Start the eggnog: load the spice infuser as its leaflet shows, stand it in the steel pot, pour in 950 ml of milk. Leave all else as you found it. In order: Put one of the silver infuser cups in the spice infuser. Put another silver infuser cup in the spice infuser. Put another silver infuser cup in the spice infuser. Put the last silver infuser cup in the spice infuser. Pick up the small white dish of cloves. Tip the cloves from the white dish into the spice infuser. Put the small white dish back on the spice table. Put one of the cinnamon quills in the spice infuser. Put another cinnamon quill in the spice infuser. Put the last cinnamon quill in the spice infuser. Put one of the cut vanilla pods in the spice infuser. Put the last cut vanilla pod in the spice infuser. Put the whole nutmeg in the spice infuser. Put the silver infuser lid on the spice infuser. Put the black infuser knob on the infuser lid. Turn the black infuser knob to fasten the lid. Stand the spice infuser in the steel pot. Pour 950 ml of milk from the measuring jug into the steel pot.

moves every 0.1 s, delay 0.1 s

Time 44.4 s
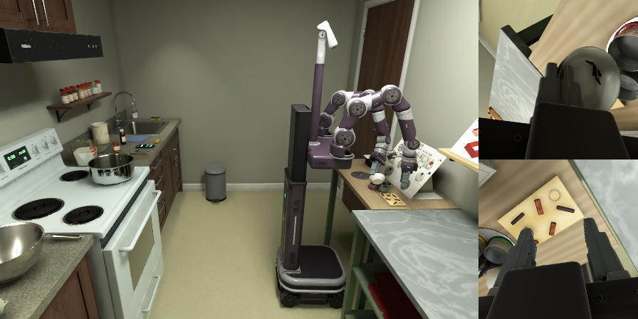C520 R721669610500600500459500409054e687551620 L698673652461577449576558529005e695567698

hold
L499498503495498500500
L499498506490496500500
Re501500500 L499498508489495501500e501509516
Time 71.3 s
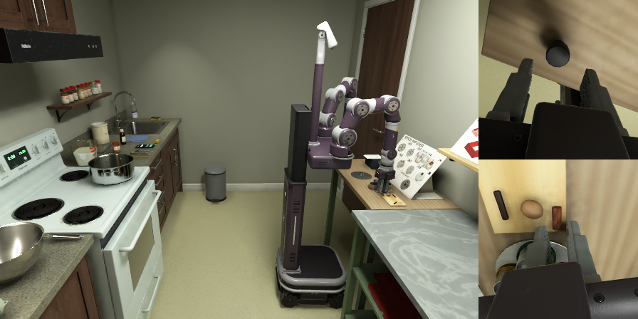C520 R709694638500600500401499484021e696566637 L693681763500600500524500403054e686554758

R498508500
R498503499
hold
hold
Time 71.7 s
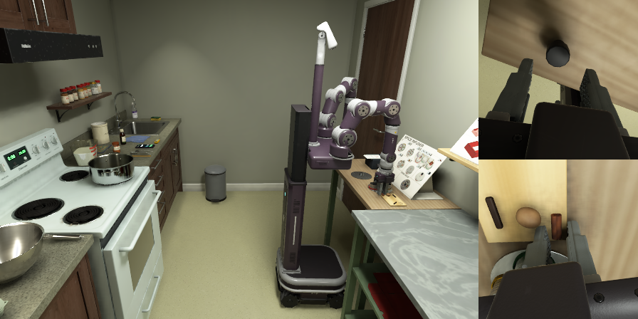C520 R709697638500600500401500484021e697571637 L693681763500600500524500403054e685554758

R499500500500500500487
hold
hold
hold
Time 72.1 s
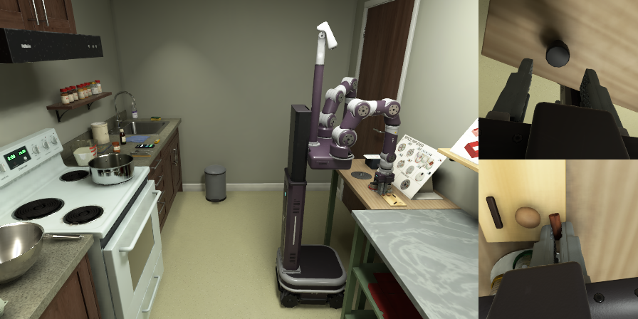C520 R709697638500600500401500484010e697571637 L693681763500600500524500403054e686554758

R499499499
R499491499500500500497e492493499
R500481502500499500505
R506474516500495500500
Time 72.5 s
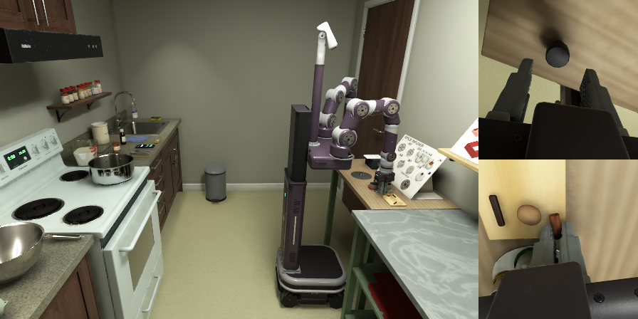C520 R709694638500600500401500484009e696569637 L693681763500600500524500403054e686554758

R513475530500491500500
R515488534500489500500
R514501531501489500500
R509504519501493500500
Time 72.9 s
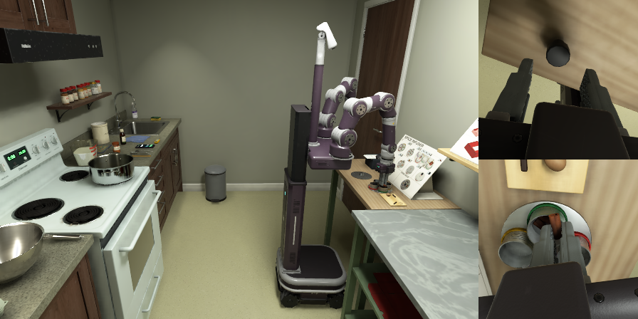C520 R714687650500600499404500471009e692563644 L693681763500600500524500403054e686554758

R502502506
hold
hold
R499504499
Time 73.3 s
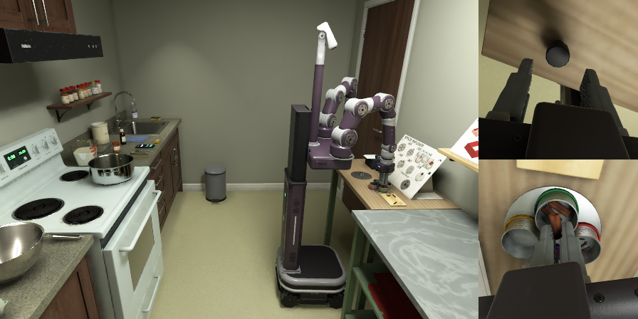C520 R716688653500600500406500467009e693565647 L693681763500600500524500403054e686554758

R499508499
R499506499
R499501500501500500510
R499499500501500500507
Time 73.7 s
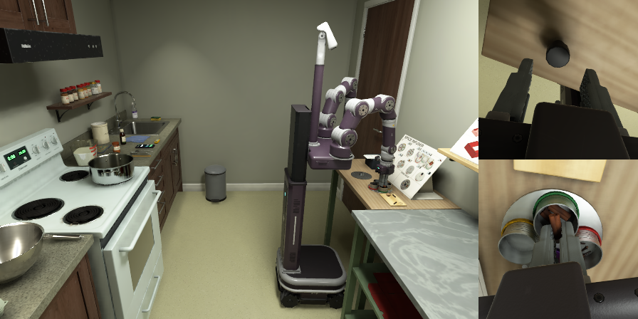C520 R716691653500600500406500467009e694567647 L693681763500600500524500403054e686554758

R499499499
hold
R499499499
R499495499
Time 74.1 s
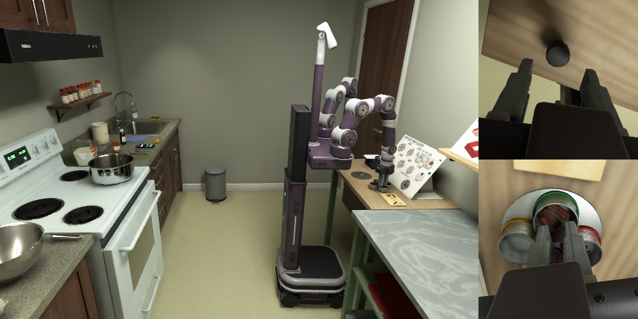C520 R716691653500600500406500467016e694567647 L693681763500600500524500403054e686554758

R500490497
R504490485500504500500
R508491472500509500500
R512490461500511500500
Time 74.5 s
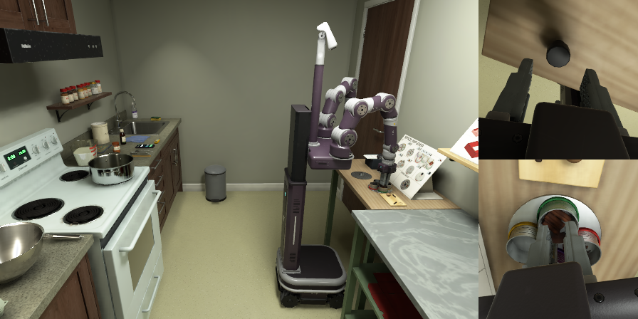C520 R717687649500600500404500471016e693564644 L693681763500600500524500403054e686554758

R515489456499512500497
R513494460499512500500
R509501469499510500500
R504502483499506500500
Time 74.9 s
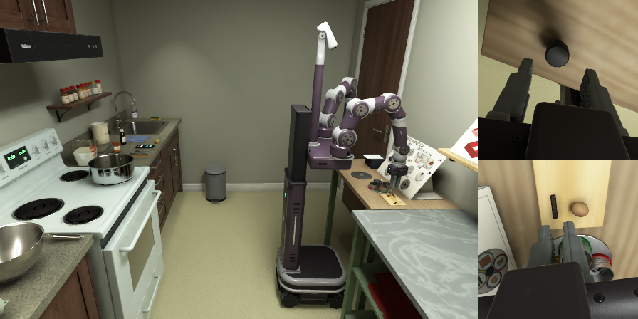C520 R724684632500600501401500488013e695563633 L693681763500600500524500403054e686554758

hold
L499499500
hold
R500500499
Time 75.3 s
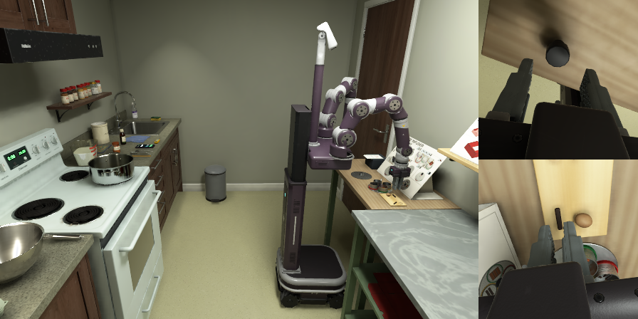C520 R724685629500600500400500492013e695564630 L693681763500600500524500403054e685554758

R500500499
hold
hold
R498510503500503500500
R498520506500506500500
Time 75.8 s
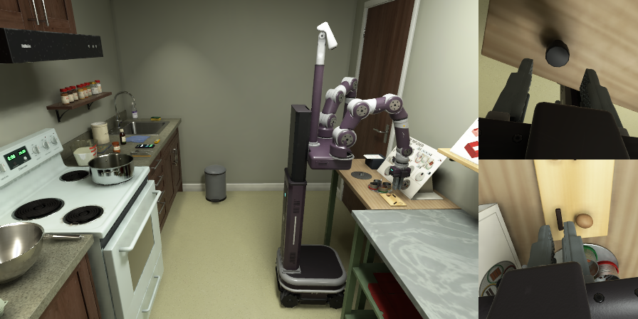C520 R724685629500600500400500492013e696564630 L693681763500600500524500403054e686554758

R499524505
R499522502500501499500
R499516500
R499508499
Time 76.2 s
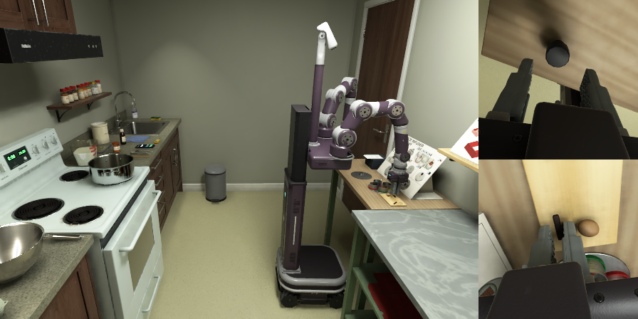C520 R724695631499600500400499497013e700572631 L693681763500600500524500403054e686554758

R498503499
hold
R499500500
R499500500500500500493
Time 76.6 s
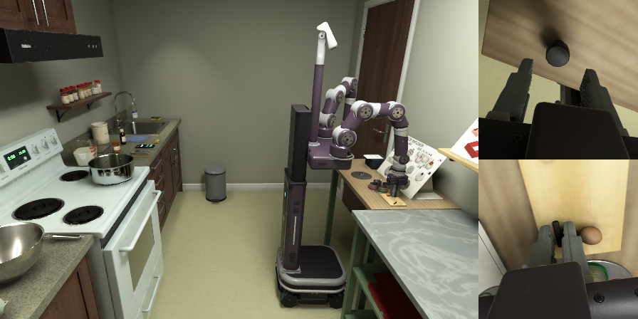C520 R724697631500600500400500497013e701573631 L693681763500600500524500403054e685554758

hold
hold
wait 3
R500498499
R500490499
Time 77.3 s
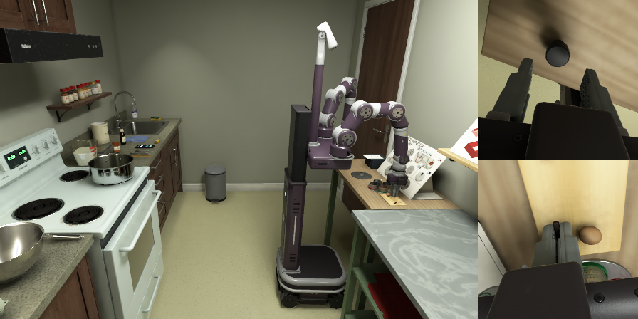C520 R724697631500600500400500497006e701574631 L693681763500600500524500403054e686554758

R499482501500499500500
R499483507500492500500
R500487514500484500500
R501490517500481500500
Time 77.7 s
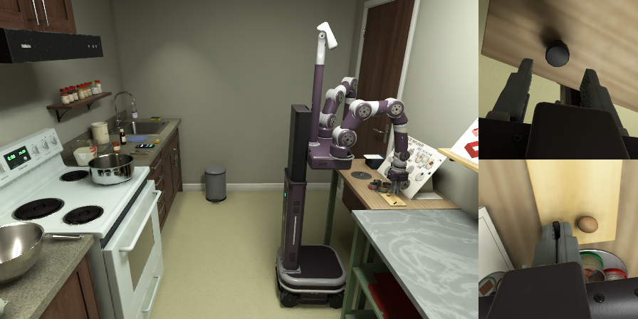C520 R724691633500600500400500492006e699569632 L693681763500600500524500403054e685554758

R501491518500481500500
R501492518501481500500
R500494518501481500500
R500495518500481500500
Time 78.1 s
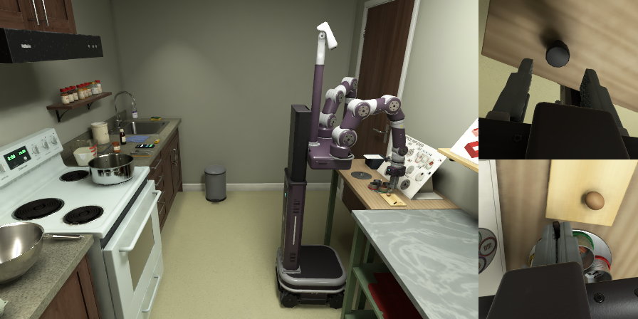C520 R725688641500600500407500463006e697566638 L693681763500600500524500403054e686554758

R501496519500481500500
R501497519500481500500
R501499519500481500500
R501501519501481500500
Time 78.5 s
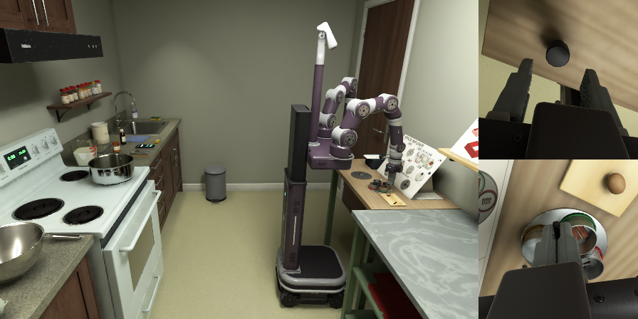C520 R726686649500600499422500437006e696565643 L693681763500600500524500403054e685554758

R501502519501481500500
R501503518500481500500
R500504515500483500500
R499503509501490500500
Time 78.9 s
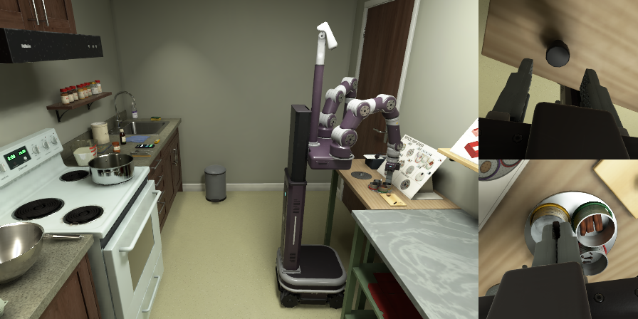C520 R726687658500600499444500417006e697567649 L693681763500600500524500403054e685554758

R499501503501497500500
hold
hold
R500503498
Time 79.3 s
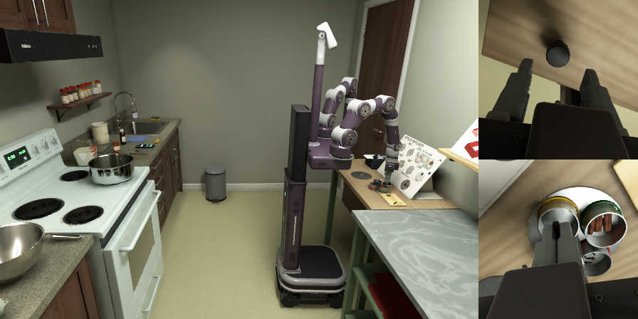C520 R726688661500600500452500412006e697568650 L693681763500600500524500403054e685554758

R501507498
R500506499
R499502499500500500507
hold
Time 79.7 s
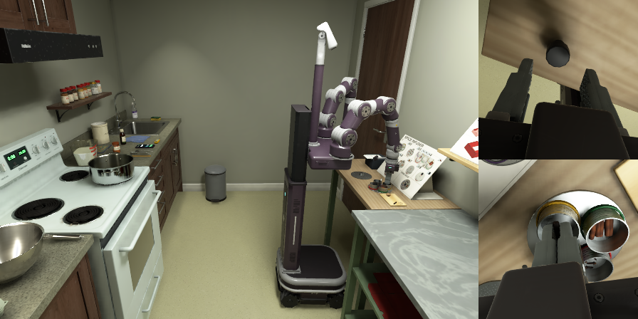C520 R727691660500600500452500412006e698570650 L693681763500600500524500403054e686554758

hold
hold
R499498499
R499494499
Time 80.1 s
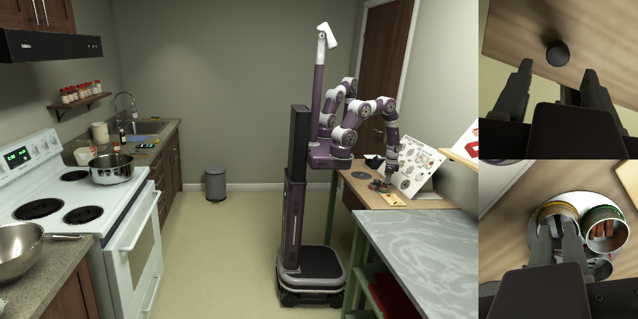C520 R727691660500600500452500412013e698570650 L693681763500600500524500403054e685554758

R499491497500498500500
R497492488500492500500
R495495478500485500500
R494497472500482500500
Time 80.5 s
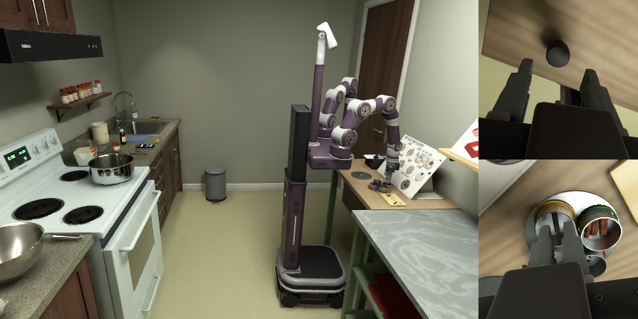C520 R726688658500600500457500410013e697568649 L693681763500600500524500403054e686554758

R493497470500482500503
R493496470499482500500
R494495471499481499500
R493495471499481500500
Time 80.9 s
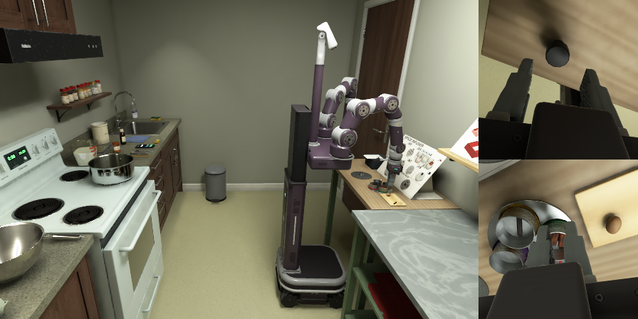C520 R724686646500600501484501401016e696565641 L693681763500600500524500403054e686554758

R493495471499482500500
R493495471499482500500
R494495470499482500500
R494497470499481500500
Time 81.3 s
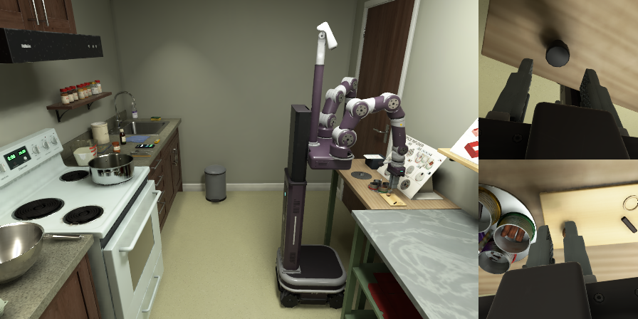C520 R721684633501600501513500401016e694562632 L693681763500600500524500403054e686554758

R494498471499481500500
R493500471499482500500
R493501470499482500500
R493502472499482500500
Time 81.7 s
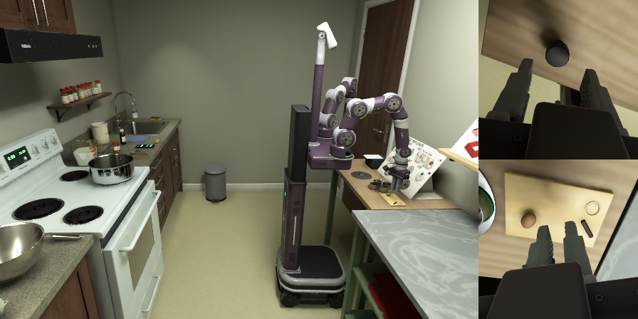C520 R719684620501600501540500409016e693561624 L693681763500600500524500403054e686554758

R494503476499483500500
R496502485499489500500
hold
hold
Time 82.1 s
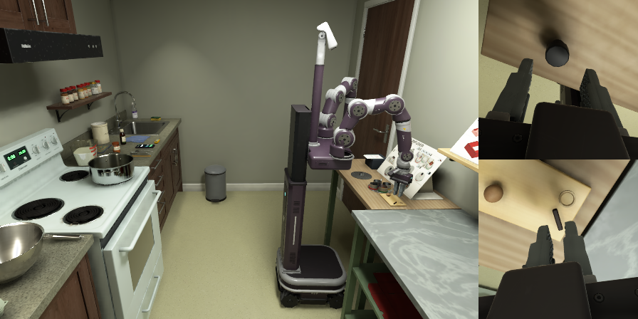C520 R717685611501600501561500421016e692562617 L693681763500600500524500403054e686554758

hold
hold
R496509498500496500497
R492520498500492501500
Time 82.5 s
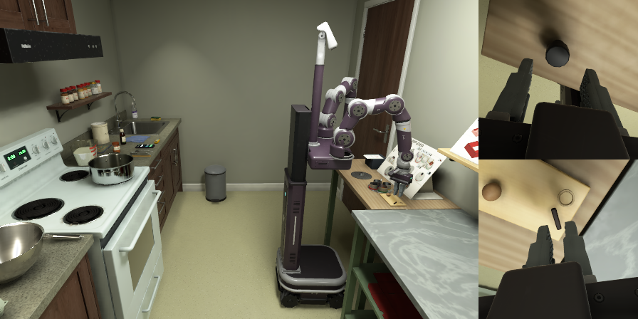C520 R717685611501600500561500421016e692562617 L693681763500600500524500403054e686554758

R494524498500494500500
R497522499
R499516499
R498509500
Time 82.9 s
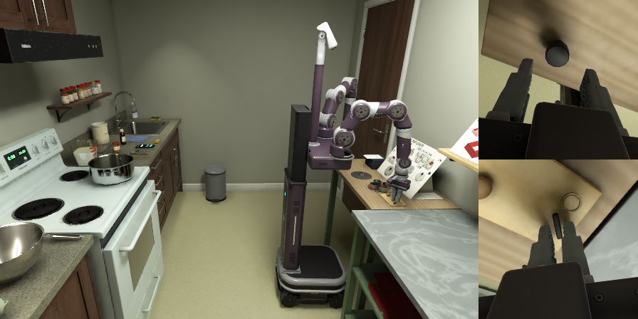C520 R715695610500600500567500426013e696570615 L693681763500600500524500403054e686554758

hold
R499500500
hold
hold
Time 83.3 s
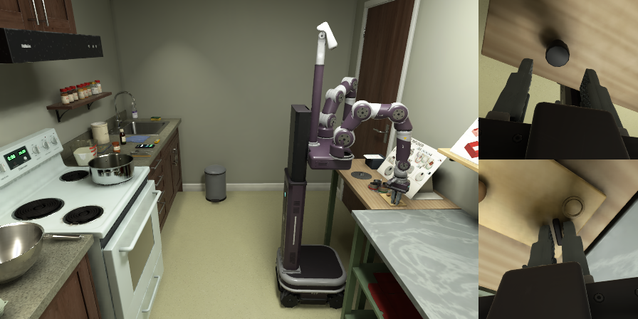C520 R715697610500600500567500426013e697572615 L693681763500600500524500403054e686554758

R500500500500500500493
hold
hold
hold
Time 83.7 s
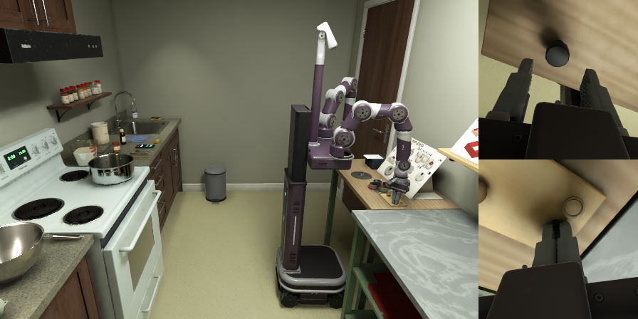C520 R715697610500600500567500426006e697572615 L693681763500600500524500403054e686554758

R498498500
R498490500
R500482502500502500500
R503481517500508500500
R507484534500514500500
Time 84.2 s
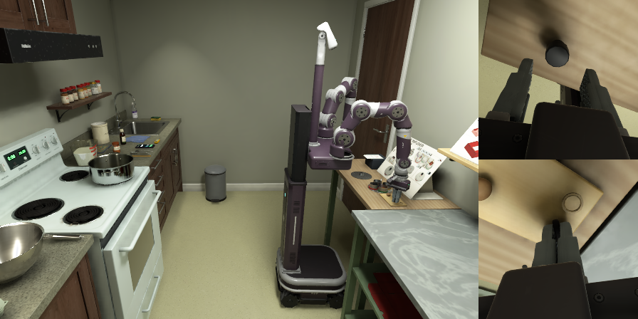C520 R715693610500600500566500425006e696569616 L693681763500600500524500403054e686554758

R509487545500517500500
R510489550501518500500
R510492551501518500500
R510495551501518500500
